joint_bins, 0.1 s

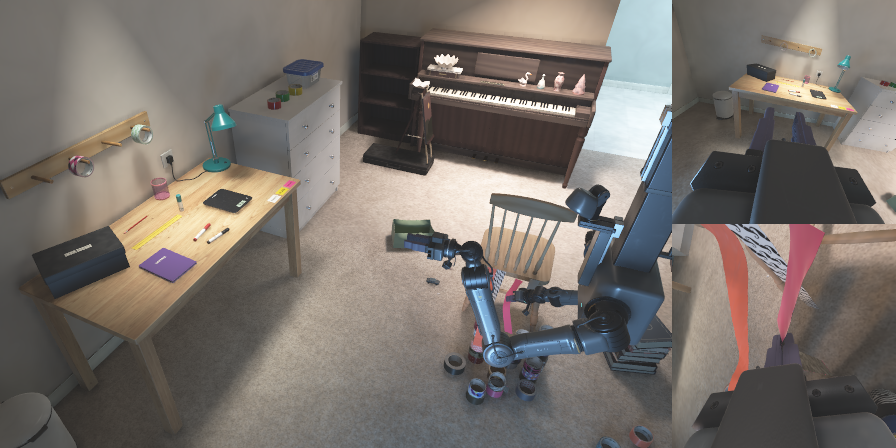R joints -35 6 17 94 3 -21 60, 282 -479 326, 59 -36 -72, -78 -47 -41, 5. L joints 60 16 -6 102 -34 -71 46, 701 247 1116, 100 1 -7, 1 -100 0, 28. Torso joints 200. Base. Camera 446 1464 2077, 32 -74 -59, -92 -40 0

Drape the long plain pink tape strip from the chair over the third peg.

122 126 122 143 144 121 115 1 128 128 128 128 128 128 128 77 129 128 128 128
